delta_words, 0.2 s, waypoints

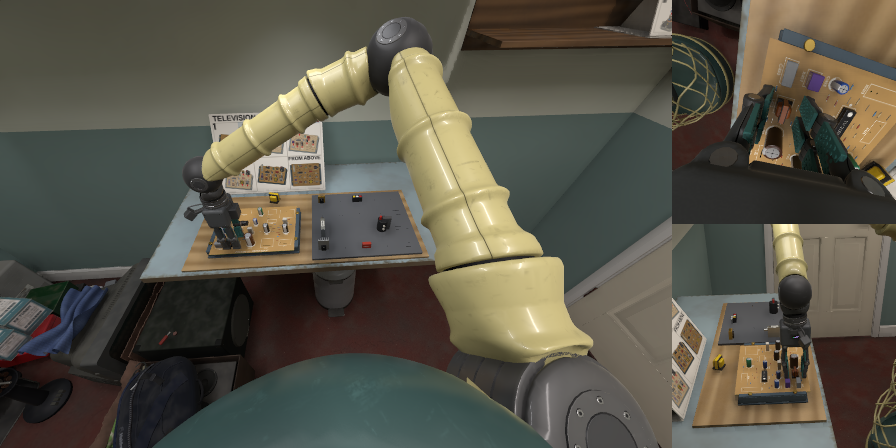R -316 564 486, 0 100 0, -7 0 100, 36. Camera 629, 0 72 70, 100 0 0

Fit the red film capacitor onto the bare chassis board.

R right 3 up 26 near 1 tipaway 0
